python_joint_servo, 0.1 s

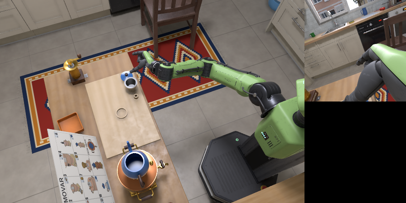R joints 25 59 103 -97 123, 524 -602 192, 72 -38 -57, -43 -90 6, 62, tips 15 -6 124, 15 99 126, 6 44 74, -10 40 66. Torso joints 536. Camera 688 143 1249, -15 -42 -89, -94 35 -1
arm.servo_j([0.433, 1.023, 1.797, -1.684, 2.147])
arm.gripper.move(0.062)
arm.move_thumb(0.015, -0.006, 0.124)
arm.move_index(0.015, 0.099, 0.126)
arm.move_middle(0.006, 0.044, 0.074)
arm.move_ring(-0.010, 0.040, 0.066)
torso.move(0.536)

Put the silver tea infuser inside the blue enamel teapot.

arm.servo_j([0.449, 0.935, 1.847, -1.812, 2.057])
arm.move_index(0.015, 0.100, 0.126)
